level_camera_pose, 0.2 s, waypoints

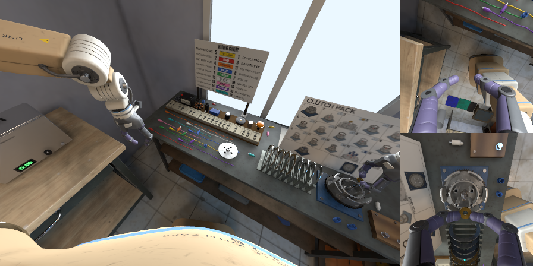R 602 498 189, -1 100 0, -54 -1 -84, 15, tips 0 -18 130, 0 14 131. L -231 415 309, 0 100 0, 99 0 -14, 28, tips 0 23 146, 0 -22 147. Base. Head 8 49. Camera 1440, 0 76 65, 100 0 0
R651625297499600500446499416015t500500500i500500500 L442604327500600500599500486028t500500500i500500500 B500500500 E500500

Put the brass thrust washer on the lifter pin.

R656628296500600500449500414000t500504498i500494497 Li500499500 E499500
